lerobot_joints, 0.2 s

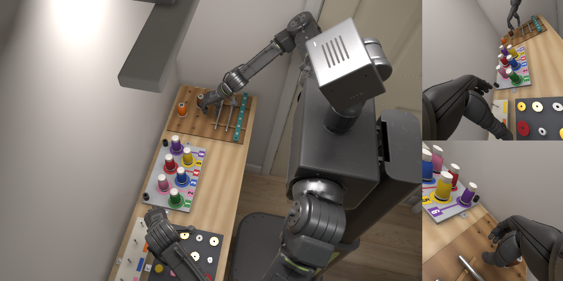R joints 32 79 -73 109 28 -26 57, 422 -353 102, 0 4 -100, 99 16 0, 25, tips 13 21 104, 18 59 105, 3 59 105, -10 59 102, -23 61 92. L joints 17 47 -26 115 63 -69 -19, 451 188 196, 0 0 -100, -57 82 0, 81, tips 13 10 103, 18 -89 104, 3 -89 105, -11 -90 102, -24 -88 86. Torso joints 819. Base. Camera 236 504 1201, 12 -54 -83, -98 -21 0
{"right_j1.pos": 31.8, "right_j2.pos": 79.0, "right_j3.pos": -73.1, "right_j4.pos": 109.5, "right_j5.pos": 28.1, "right_j6.pos": -26.1, "right_j7.pos": 56.7, "right_grip.pos": 31, "right_thumb_x.pos": 12.5, "right_thumb_y.pos": 20.9, "right_thumb_z.pos": 104.3, "right_index_x.pos": 17.5, "right_index_y.pos": 58.9, "right_index_z.pos": 105.1, "right_middle_x.pos": 3.3, "right_middle_y.pos": 58.7, "right_middle_z.pos": 105.1, "right_ring_x.pos": -10.4, "right_ring_y.pos": 58.8, "right_ring_z.pos": 102.2, "right_little_x.pos": -23.4, "right_little_y.pos": 60.7, "right_little_z.pos": 92.0, "left_j1.pos": 17.5, "left_j2.pos": 47.1, "left_j3.pos": -25.5, "left_j4.pos": 115.0, "left_j5.pos": 63.4, "left_j6.pos": -69.3, "left_j7.pos": -19.2, "left_grip.pos": 100, "left_thumb_x.pos": 12.6, "left_thumb_y.pos": 10.3, "left_thumb_z.pos": 103.3, "left_index_x.pos": 17.7, "left_index_y.pos": -89.0, "left_index_z.pos": 104.3, "left_middle_x.pos": 3.3, "left_middle_y.pos": -89.5, "left_middle_z.pos": 105.3, "left_ring_x.pos": -10.6, "left_ring_y.pos": -90.1, "left_ring_z.pos": 102.1, "left_little_x.pos": -23.7, "left_little_y.pos": -87.8, "left_little_z.pos": 85.8, "t1.pos": 819.2, "forward.pos": 0.0, "left.pos": 0.0, "turn_left.pos": 0.0}

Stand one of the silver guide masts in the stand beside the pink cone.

{"right_j1.pos": 20.8, "right_j2.pos": 85.2, "right_j3.pos": -70.8, "right_j4.pos": 107.0, "right_j5.pos": 10.8, "right_j6.pos": -16.9, "right_j7.pos": 76.1, "right_grip.pos": 28, "right_thumb_x.pos": 13.0, "right_thumb_y.pos": 24.6, "right_thumb_z.pos": 103.9, "right_index_x.pos": 17.5, "right_index_y.pos": 56.1, "right_index_z.pos": 105.2, "right_middle_x.pos": 3.3, "right_middle_y.pos": 57.4, "right_middle_z.pos": 105.1, "right_ring_x.pos": -10.4, "right_ring_y.pos": 58.8, "right_ring_z.pos": 102.3, "right_little_x.pos": -23.3, "right_little_y.pos": 59.8, "right_little_z.pos": 91.9, "left_j1.pos": 17.5, "left_j2.pos": 47.1, "left_j3.pos": -25.6, "left_j4.pos": 115.0, "left_j5.pos": 63.4, "left_j6.pos": -69.3, "left_j7.pos": -19.2, "left_grip.pos": 100, "left_thumb_x.pos": 12.6, "left_thumb_y.pos": 10.3, "left_thumb_z.pos": 103.3, "left_index_x.pos": 17.8, "left_index_y.pos": -89.0, "left_index_z.pos": 104.3, "left_middle_x.pos": 3.3, "left_middle_y.pos": -89.5, "left_middle_z.pos": 105.3, "left_ring_x.pos": -10.6, "left_ring_y.pos": -90.1, "left_ring_z.pos": 102.1, "left_little_x.pos": -23.7, "left_little_y.pos": -87.8, "left_little_z.pos": 85.8, "t1.pos": 819.2, "forward.pos": 0.0, "left.pos": 0.0, "turn_left.pos": 0.0}
